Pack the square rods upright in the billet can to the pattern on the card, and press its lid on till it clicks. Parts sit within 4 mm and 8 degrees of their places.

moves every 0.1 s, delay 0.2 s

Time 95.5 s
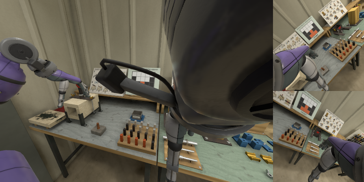C520 R521544286500600500549500587096t515488623i521606624m504606625r487607622e582495245 L431543343500600500451500413096t515512623i521394624m504394625r487393622e385546280

hold
B505500500
B518498500
B534497500
B546496500
B551495499
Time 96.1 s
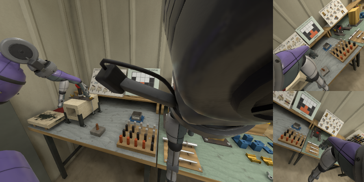C520 R521543286500600501549499587096t515488623i521606624m504606625r487607622e583495246 L431543343500600500451501413096t515512623i521394624m504394625r487393622e386546281

B547495499
B535497500
B519498500
hold
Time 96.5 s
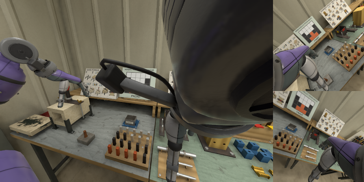C520 R521544285500600500549500587096t515488623i521606624m504606625r487607622e581495245 L431543343500600500451500413096t515512623i521394624m504394625r487393622e384545280

hold
hold
hold
hold
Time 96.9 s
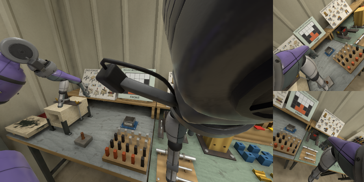C520 R521544286500600500549500587096t515488623i521606624m504606625r487607622e582495246 L431543343500600500451500413096t515512623i521394624m504394625r487393622e385546281

hold
hold
hold
Li499500500m500510500r500504501
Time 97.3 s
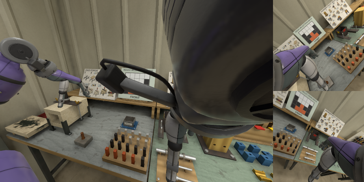C520 R521544286500600500549500587096t515488623i521606624m504606625r487607622e582495245 L431543343500600500451500413096t515512623i521394624m504394625r487393622e385546280

Li497500500m500534493r500524499
Li495500500m501555471r501558481
Li495500500m502549457r502560455
Lm502527461r503538450
Lm501508480
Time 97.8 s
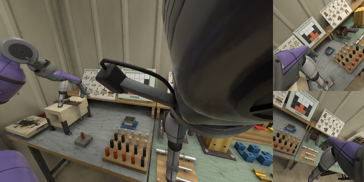C520 R521544286500600500549500587096t515488623i521606624m504606625r487607622e582495245 L431543343500600500451500413079t515512623i517395624m505441608r487438613e385546280

Lm501503492r501500485
Lm500500495r500499494
Li500502501
R512500503 L507508505500499500500t500494502i500512502r500500499
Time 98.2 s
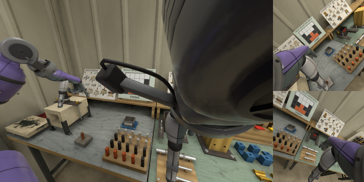C520 R521544286500600500549500587096t515488623i521606624m504606625r487607622e582495245 L431543343500600500451500413072t515512623i515395624m506457578r490460568e385546280

R530500508 L517521513501496500500t500489501i500517501
R544500511 L527532520501494500500t500489501
R548500512 L532538523501494500500t500489500i500510500
R535500509 L533541524501494499500t500489500i500511500
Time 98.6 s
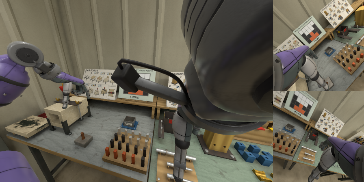C520 R529544288500600500549500587096t515488623i521606624m504606625r487607622e590499240 L435549346500600501455501411057t515504625i515409625m506456575r490460566e386545281

R517500504 L533543525501494499500t500488500i500513500
L532544525501494499500t500489500i500512500
L531543524502494499500t500490500i500512500
L532545524502494499500t500490500i500505500
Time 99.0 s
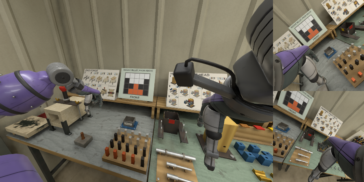C520 R540544291500600500549500587096t515488623i521606624m504606625r487607622e596503236 L449566356500600501462501407036t515491625i515423625m506456575r490460566e388540286

L531544523501494499500t500491500i500505500
L530547523501494499500t500490500i500503500
L528548521502494499500t500498499i500505499e531487531
L522544516502494500500t501488497i502516496m500500497r500500497e527497526
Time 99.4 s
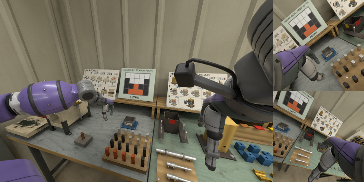C520 R540544291500600500549500587096t515488623i521606624m504606625r487607622e596503236 L462584366501600502471502404021t515479625i515431625m506456574r490460566e397530297

L515536510502494499500t500497500i500501500m500500499r500500499e523501520
L507523506t501490498i501506498m500500499r500500499e513502511
L502512502501498500500t499503501i498492502m500500502r500500502
L500503501t499502501i499495501r500500501
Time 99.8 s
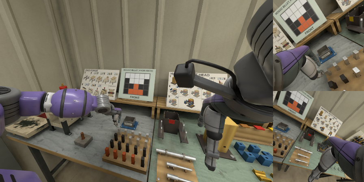C520 R540544291500600500549500587096t515488623i521606624m504606625r487607622e596503236 L470601372501600504478504402008t516471623i516439624m506456573r490460565e406529305

hold
L500500500
hold
L500500500
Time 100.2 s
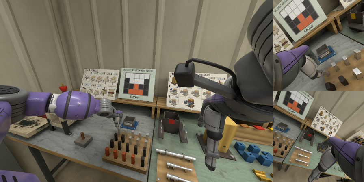C520 R540544291500600500549500587096t515488623i521606624m504606625r487607622e596503236 L470603372501600504479504402012t515472624i515434625m506456575r490460566e406530305

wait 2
L500508500
L500515499
L499517499
L499515499500500499500t500496500i500501500
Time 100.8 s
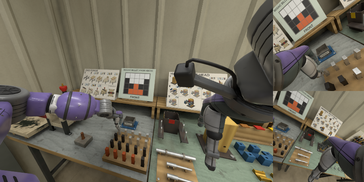C520 R540544291500600500549500587096t515488623i521606624m504606625r487607622e596503236 L470606372501600504479504402012t515472624i515434625m506456575r490460566e407530306

L500509500t500494500i500504500
L500506500t500494500
Lt500495500i500504500
Lt500495500i500504500
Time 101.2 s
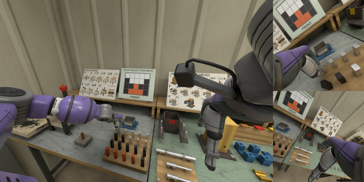C520 R540544291500600500549500587096t515488623i521606624m504606625r487607622e596503236 L470610372501600504479505402006t515468625i515437625m506456575r490460566e408531307

Lt500500499i500504500
Lt501491497i502509497m500500499r500500499
L500499500t502480492i503518492m500500497r500500497
L500490500t503471487i505525488
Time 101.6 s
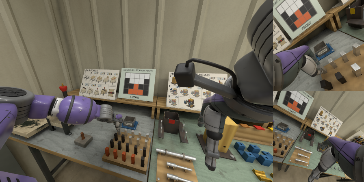C520 R540544291500600500549500587096t515488623i521606624m504606625r487607622e596503236 L470610372501600504479505402003t515466624i516440625m506456574r490460566e408532307

L500479500t503472488i504524489m500500497r500500497
L500468500m500500497r500500497
L501461502m500500497
L505460514500500501500i502524489m500500497r500500497
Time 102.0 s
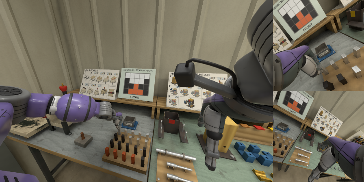C520 R540544291500600500549500587096t515488623i521606624m504606625r487607622e596503236 L470603372501600504479505402001t515464624i518441625m506456571r490460562e406530305

L509464528
L513478542501499502500t507474489m500500497r500499497
L516492551e541492523
L518499555m500500497r500499498e548500525
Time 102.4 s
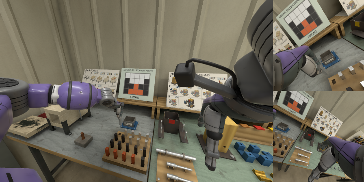C520 R540544291500600500549500587096t515488623i521606624m504606625r487607622e596503236 L473589383500600505480505402001t513464624i516440625m506456567r490459559e412523308

L517500554501500501500e550507523
L513500544502499502500m500500497r500499499
L509502532
L504503517
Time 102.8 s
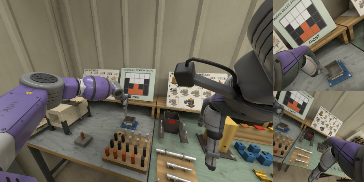C520 R540543290500600500549500587096t515488623i521606624m504606625r487607622e596503236 L479589403498600505480505402001t516464624i516441625m507456564r490458557e432524318

L501503505
hold
L500500500501500500500
hold
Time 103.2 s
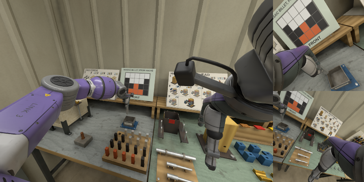C520 R540543290500600500549500587096t515488623i521606624m504606625r487607622e596503236 L481590408498600506481505402001t516464624i516441625m507456563r490458556e437526319

hold
hold
L500514500500502501500
L499528500500503501500
L497536500499502501500
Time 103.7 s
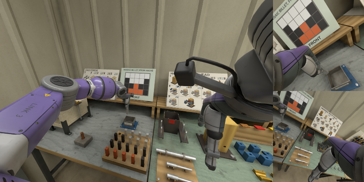C520 R540543290500600500549500587096t515488623i521606624m504606625r487607622e596503236 L481590408498600507481506402001t516464624i516441625m507456563r490458556e437527320

L495534501
L495527502501500500500
L497520502502500500500
L499512505
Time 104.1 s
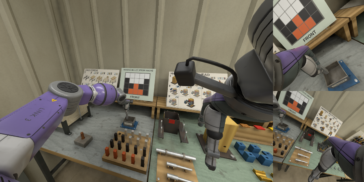C520 R540543290500600500549500587096t515488623i521606624m504606625r487607622e596503236 L479604408496600506478505403001t516464624i516441625m507456563r490458556e439534320

L501507506t502480492i503518493m500499500
L502503506t501493498i501506498
L501502502500500499500t500501500i500499500m500501500
L500501500i500499500m500501500
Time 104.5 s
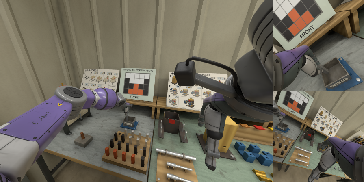C520 R540543290500600500549500587096t515488623i521606624m504606625r487607622e596503236 L479609410496600507478506403002t516464624i516440625m507455563r490458556e441537321

Lt500502500i500499500
Lt500502500i500498500
Lt500506500i500496500m500500502r500501501
Lt500506500i500495500m500500504r500501505
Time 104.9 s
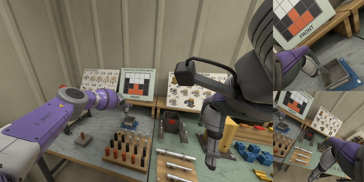C520 R540543290500600500549500587096t515488623i521606624m504606625r487607622e596503236 L479609410497600507478507403005t515467624i516438625m507456563r490458556e441537321

L500496500i500497500m500500508r500502506
L500487500t500502500m500501507r500501506
L498481494m500500503r500501505
L495482480m500500502
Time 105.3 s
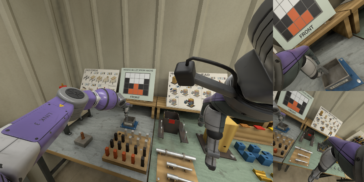C520 R540543290500600500549500587096t515488623i521606624m504606625r487607622e596503236 L479608410497600507478506403013t515473624i516433625m507457569r490459561e441536321

L492487466m500500502
L489493456499500499500r500500501
L489499452m500500502
L489501450498501499500e456499480
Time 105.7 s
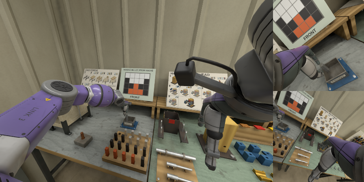C520 R540543290500600500549500587096t515488623i521606624m504606625r487607622e596503236 L477601401497600508478507403013t515473624i516433625m507457572r490460565e428527317

L489501450498501499500m499499502
L488500452
L488501451498500499500
R500500500 L489502451
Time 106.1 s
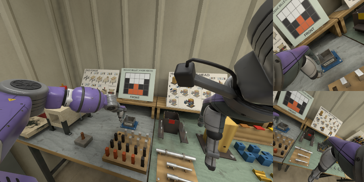C520 R540544291500600500549500587096t515488623i521606624m504606625r487607622e596503236 L473602381499600507477506403013t515473624i516433625m506457574r490460566e411528308

L490505459498500499500
L493511472i499501500
L496515485
L499518494
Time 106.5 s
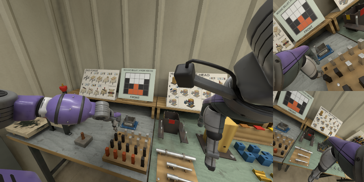C520 R540544291500600500549500587096t515488623i521606624m504606625r487607622e596503236 L468603363501600505478505403013t515473624i516433625m506456574r490460566e400533300

L500516498t500496500i500503500
L500510500i500504500
L500505500t500496500i500504500
Lt499496500i500504500
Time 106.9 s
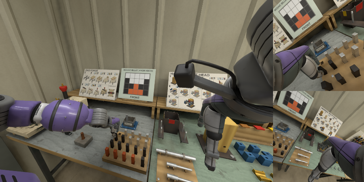C520 R540544291500600500549500587096t515488623i521606624m504606625r487607622e596503236 L468610360500600504478504403011t515471624i515435625m506456574r490460566e400534300

Lt500497500i501504500
Lt500496500i501504500
Lt500496500i500501500
Lt501492498i501508498m500500499r500500499
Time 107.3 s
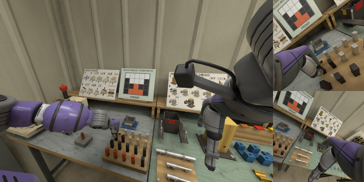C520 R540544291500600500549500587096t515488623i521606624m504606625r487607622e596503236 L468610360501600504478504403005t515467624i516439626m506456574r490460566e400534301

Lt502483494i503518493m500500497r500500497
L500496500t503474488i505528487
L500486500m500500497r500500497
L500474500t503474488i504527487m500500497r500500497
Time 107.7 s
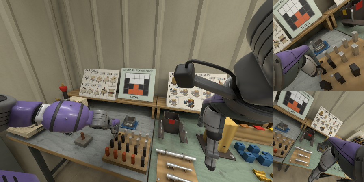C520 R540544291500600500549500587096t515488623i521606624m504606625r487607622e596503236 L468610360500600504478504403002t515465624i516440625m506456573r490460564e400534300

L500465500t503474489m500500497
L502461506m500500497r500500497
L506461517501500501500
L511469530502499503500t504474489m501500497r500499497e518484515
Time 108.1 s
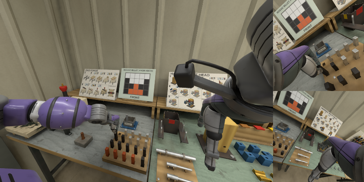C520 R540544291500600500549500587096t515488623i521606624m504606625r487607622e596503236 L468599360501600505478505403001t515464624i517441625m506456569r490460561e398532298

L515484541503499504500
L518496548503499504500m500500497r500499498
L519499552503499503500
L518500551503499503500m500500497r500499499
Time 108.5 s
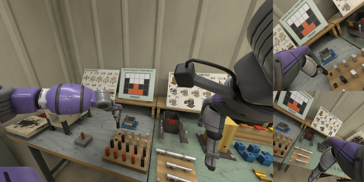C520 R540544291500600500549500587096t515488623i521606624m504606625r487607622e596503236 L472589374497600507478506403001t514464624i517441625m507456566r490459558e409524307

L517500550504499503500
L516501544504499504500
L512503533504499504500t505474489m500499499r499499499
L507503521
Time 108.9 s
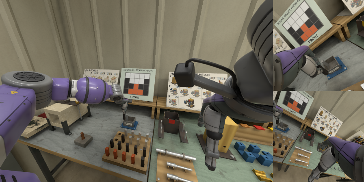C520 R540544291500600500549500587096t515488623i521606624m504606625r487607622e596503236 L479589395492599511479509403001t515464624i517441625m507456563r490458556e428522316

L502502510502500501500
hold
hold
hold
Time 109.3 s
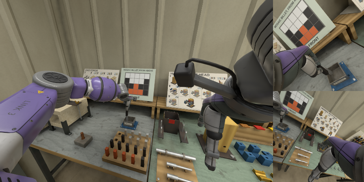C520 R540544291500600500549500587096t515488623i521606624m504606625r487607622e596503236 L482590402489598513480511403002t515464624i517441625m507455562r489457556e434523318

L500514499502498500500
L500529499504497500500
L501536499503497502500
L501533499503499502500
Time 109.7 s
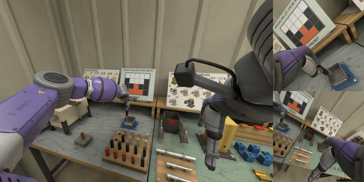C520 R540544291500600500549500587096t515488623i521606624m504606625r487607622e596503236 L482594402488598515481513403002t515464624i517441625m507455562r489457556e435525319

L500528499503500503500
L500522500502500503500
L501512508499499502500
L502506514495500501500t504480492i502521491
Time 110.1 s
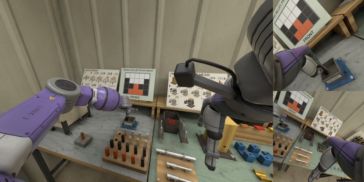C520 R540544291500600500549500587096t515488623i521606624m504606625r487607622e596503236 L482607402485597519482516403002t515464624i517441625m507455562r489457556e439531320

L502502511495500500500t501493498i500507498
L500501504496500498500t500501500i501500500
Li501499500
Lt500502500i501499500
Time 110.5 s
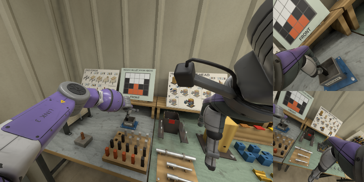C520 R540544291500600500549500587096t515488623i521606624m504606625r487607622e596503236 L483609406484598514483511402003t516465624i516440625m507455562r489457556e444533321

Lt500502500i501498500
Lt500503500i501498500
hold
Lt500502500i499499500m500501504r500501504
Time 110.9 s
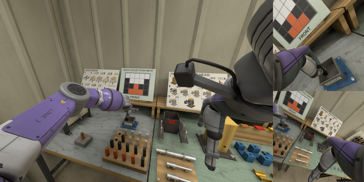C520 R540544291500600500549500587096t515488623i521606624m504606625r487607622e596503236 L482609406485598512483510402006t515468624i517438626m507455562r489457556e443533321

Li498499500m500502507r500501505
L500495500m500501508r500501506
L500486500m500500506r501501505
L497481491t500503501i499498500m500500505r501501505
